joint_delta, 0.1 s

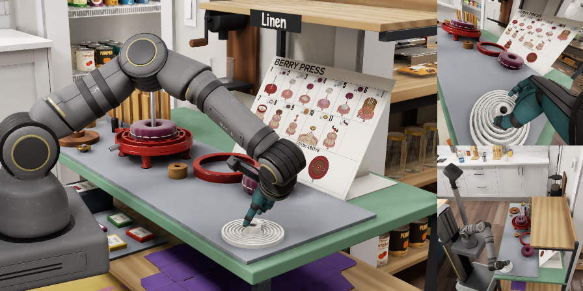R joints 1 53 -47 88 77 91 -98, 463 -116 50, -28 37 -88, 80 60 0, 32, tips 13 8 105, 13 70 105, 5 37 62. Torso joints 495. Base. Camera -82 -1136 558, 40 87 -30, 91 -42 0

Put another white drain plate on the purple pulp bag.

R505513509500506491490495t500504500i500495500m500500499
